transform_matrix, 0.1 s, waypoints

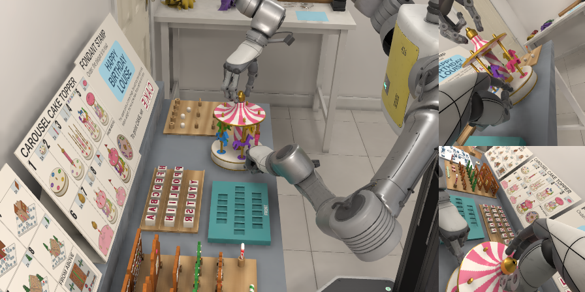R 526 -70 1109, 0 0 -100, 74 68 0, 35, tips 14 25 134, 26 76 135, 7 76 136, -11 43 71. L 471 53 917, 18 -31 -93, -47 81 -36, 0, tips 27 -85 102, 31 -119 131, 5 -44 70, -10 -41 63. Base. Camera 559 1314 1768, 1 -86 -51, -100 -3 3
right matrix: -0.675 0.738 0.002 0.526 0.738 0.675 -0.004 -0.070 -0.004 -0.001 -1.000 1.109; gripper: 0.035; thumb: 0.014 0.025 0.134; index: 0.026 0.076 0.135; middle: 0.007 0.076 0.136; ring: -0.011 0.043 0.071
left matrix: -0.865 -0.469 0.177 0.471 -0.501 0.807 -0.313 0.053 0.004 -0.360 -0.933 0.917; gripper: 0.000; thumb: 0.027 -0.085 0.102; index: 0.031 -0.119 0.131; middle: 0.005 -0.044 0.070; ring: -0.010 -0.041 0.063
base: 0.000 0.000 0.000

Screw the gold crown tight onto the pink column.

right matrix: -0.662 0.749 0.001 0.526 0.749 0.662 0.000 -0.070 -0.001 0.001 -1.000 1.108; gripper: 0.025; thumb: 0.015 0.030 0.134; index: 0.025 0.071 0.135; middle: 0.007 0.070 0.136
left matrix: -0.864 -0.471 0.178 0.471 -0.503 0.814 -0.290 0.054 -0.009 -0.340 -0.940 0.913; index: 0.031 -0.113 0.134; middle: 0.006 -0.043 0.071; ring: -0.011 -0.040 0.063
base: -0.001 0.000 0.001
